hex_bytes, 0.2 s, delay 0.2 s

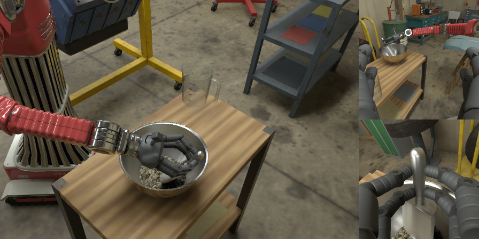R 69 660 538, 94 33 1, -8 25 -96, 13, tips 18 -15 144, 18 14 145, -18 12 144, -18 -12 144. L -115 412 1260, -18 7 -98, -98 0 18, 126, tips 18 74 147, 18 -74 147, -18 -74 147, -18 74 147. Camera 828, 4 69 72, 100 -6 0

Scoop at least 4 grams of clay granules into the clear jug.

76F7C078D7F675A86BFFF800800800800800800800800800800800800800800800800800800000800800800800800800800800800800800800
